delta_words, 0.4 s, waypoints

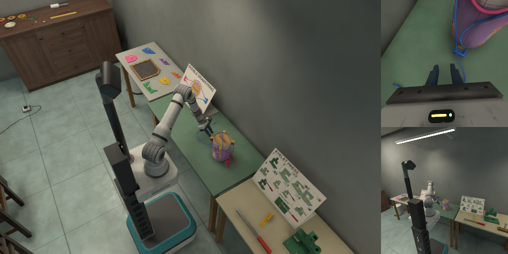R 128 1647 1357, 49 83 -26, -48 0 -88, 29. Base. Camera 1718, -1 76 66, 100 2 0

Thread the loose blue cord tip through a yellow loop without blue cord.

R right 16 down 2 away 71 tipaway 4 ccw 27 tipleft 15 open 1 B500500500
